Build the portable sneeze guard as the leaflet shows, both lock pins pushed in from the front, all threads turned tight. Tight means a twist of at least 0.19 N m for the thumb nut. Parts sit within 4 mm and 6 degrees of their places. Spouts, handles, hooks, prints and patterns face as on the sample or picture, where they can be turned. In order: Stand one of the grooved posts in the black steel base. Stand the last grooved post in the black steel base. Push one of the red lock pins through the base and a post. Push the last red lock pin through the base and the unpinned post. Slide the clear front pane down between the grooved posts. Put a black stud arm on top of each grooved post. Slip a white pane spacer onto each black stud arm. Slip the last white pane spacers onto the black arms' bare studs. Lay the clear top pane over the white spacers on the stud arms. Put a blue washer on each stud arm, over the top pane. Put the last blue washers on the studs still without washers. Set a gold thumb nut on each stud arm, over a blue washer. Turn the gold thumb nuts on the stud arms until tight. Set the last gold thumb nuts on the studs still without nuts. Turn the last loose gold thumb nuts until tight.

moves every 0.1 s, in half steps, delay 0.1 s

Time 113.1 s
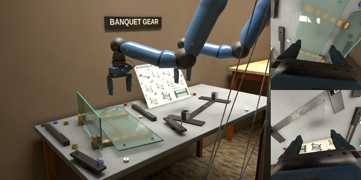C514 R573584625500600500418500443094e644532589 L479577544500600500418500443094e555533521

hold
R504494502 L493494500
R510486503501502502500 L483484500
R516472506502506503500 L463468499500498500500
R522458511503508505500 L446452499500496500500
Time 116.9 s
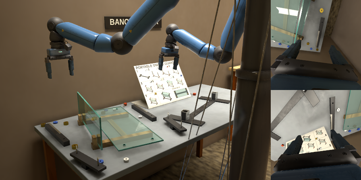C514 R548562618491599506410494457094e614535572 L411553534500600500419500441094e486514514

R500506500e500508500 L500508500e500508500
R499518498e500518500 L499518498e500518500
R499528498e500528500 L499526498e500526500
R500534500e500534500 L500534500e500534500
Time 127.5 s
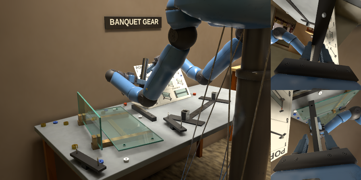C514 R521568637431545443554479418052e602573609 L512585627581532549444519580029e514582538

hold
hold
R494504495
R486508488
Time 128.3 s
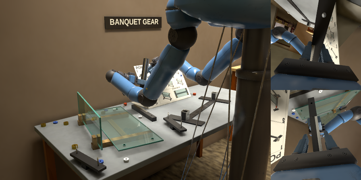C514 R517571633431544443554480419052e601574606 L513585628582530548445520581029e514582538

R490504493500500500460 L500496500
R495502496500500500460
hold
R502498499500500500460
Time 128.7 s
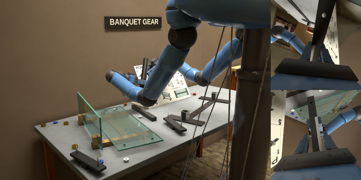C514 R514572632430544443554480418048e600574605 L513585628582530548445520581029e514582538

hold
hold
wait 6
R502496499
hold
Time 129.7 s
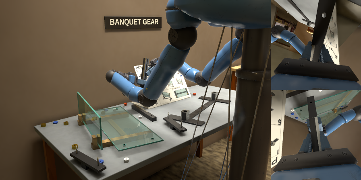C514 R514572631430544443554480418029e600574605 L513585628582530548445520581029e514582538

hold
hold
L500500500500500500521
hold
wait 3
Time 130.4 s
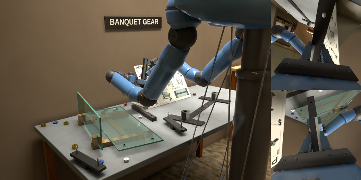C514 R514572631430544443554480418029e600574605 L513585628582530548445520581034e514582538

hold
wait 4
L496496495
L488494491
L476490485
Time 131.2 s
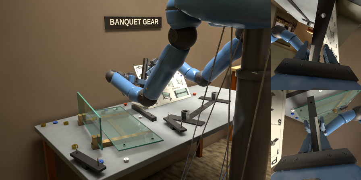C514 R514572631431544443554480418029e600574605 L513585628582530548445520581050e514582538

L466486478
L465486477
L472488483
L483492490
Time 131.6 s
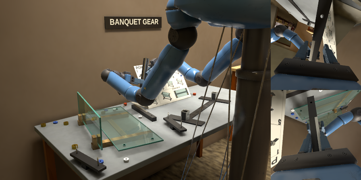C514 R514572631431544443554480418029e600574605 L506582624582530548445520581050e511580537

hold
hold
hold
R504498499500502500500 L500504500494496502500
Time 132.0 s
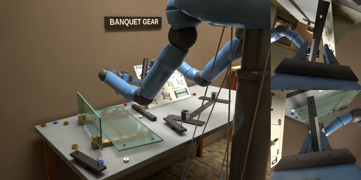C514 R514572631431544443554480418029e600574605 L504581622582530548445520581050e509580537

R508500501502504499500 L498510504489492506500
R514502505503504498500 L499518508483486508500
R520504507503506498500 L498524511477482510500
R523506508505506496500 L497528512474480509500
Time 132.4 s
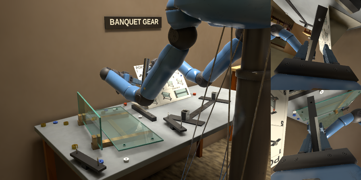C514 R516573632430547446551480416029e601575604 L503585624577539551438526574050e510581537

R522506506505506496500 L497526512474480509500
R520504507505506496500 L496528511473478510500
R520506507505508496500 L496528511474478512500
R522504506505508496500 L497528510474480512500
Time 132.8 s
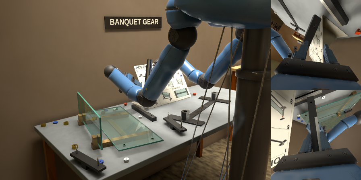C514 R521575634429551452546482413029e604578603 L502591627565555553425534557050e513582537

R523504508505506496500 L496526508473480510500
R522504509505506496500 L496526508473478510500
R520506507505508496500 L496528508476478511500
R522506506503508498500 L498528507476478511500
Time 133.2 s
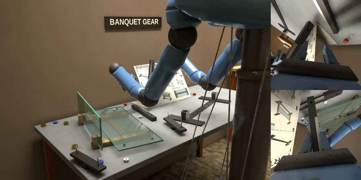C514 R526577636428556458540485410029e607580601 L501597629551570549415537537050e516582539

R522504506503506498500 L496526505474478512500
R522504506505506496500 L498524507474478512500
R522504506505506496500 L498524507476478511500
R520506507505506496500 L498524504476478511500
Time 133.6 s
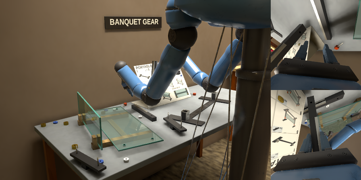C514 R530578637428560464535487407029e609582600 L500603630537583542407534514050e518582541

R520504507505508496500 L497524502474478512500
R522504506505508496500 L497524502475478514500
R522504506505506496500 L500524503477478512500
R522504506505506496500 L498524501476478511500
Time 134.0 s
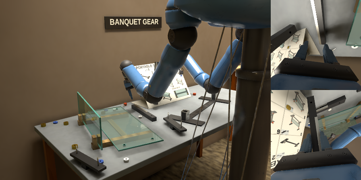C514 R535580639428563471529489405029e612584598 L500609631523593530404526492050e521580546

R522504506505508496500 L498522501474478512500
R522504506505508496500 L500522500475478514500
R523504508505506496500 L499522498477476512500
R522504506505506496500 L499520498477476512500
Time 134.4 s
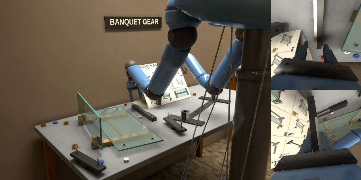C514 R539581640429567477524492403029e614586596 L499614632512598517405516474050e524577551

R519504506505506496500 L502520499478478514500
R515502504503506498500 L502514499483484510500
R511500502502504499500 L500508497489490506500
R506498501 L499502498
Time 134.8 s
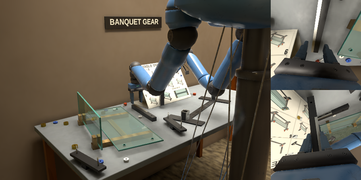C514 R544583642430570483519495402029e616587594 L499619632501600501410501457050e526573556

R502496499500500500500
R500496500 L502500499500500500500
hold
L502502499
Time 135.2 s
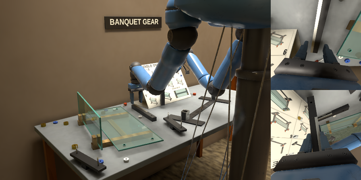C514 R544583642431570483519495402029e616587594 L499619631500600500410500456050e526573557

L500510500
L500522500
L500532500
L500538500
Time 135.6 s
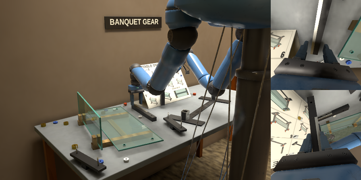C514 R544583642431570483519495402029e616587594 L499623632500600500410500456050e526573557

L498534501
L500528500501498502460
L500516500501498502460
L500506500500500500460
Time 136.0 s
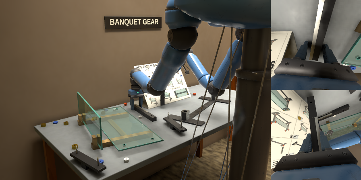C514 R544583642431570483519495402029e616587594 L499630632500600500411500455050e526573556

L499498498500500500460
L499498498500500500468
hold
hold
L502498499
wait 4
R504494499500502500500 L500486500
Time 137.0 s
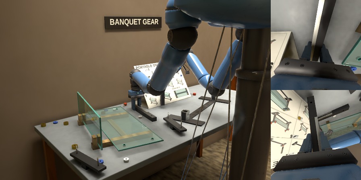C514 R544583642431570483519495402029e616587594 L499630632500600500411500455029e526573556

R506488501500504500500 L500470500
R508480501501508502500 L500446497500500500500
R511476502501512502500 L498426497503500500500
R513474500503514500500 L492420496511500504500
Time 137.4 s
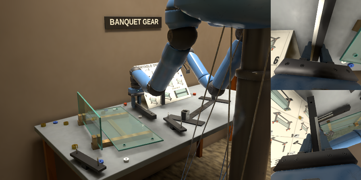C514 R544582642431570484517495402029e616587594 L499626632499600501411500455029e526574556

R513474500503514500500 L485422494518500507500
R511474502501514502500 L480424490523498510500
R512474503501514502500 L476424488527496512500
R512474503501514502500 L478424487527496512500
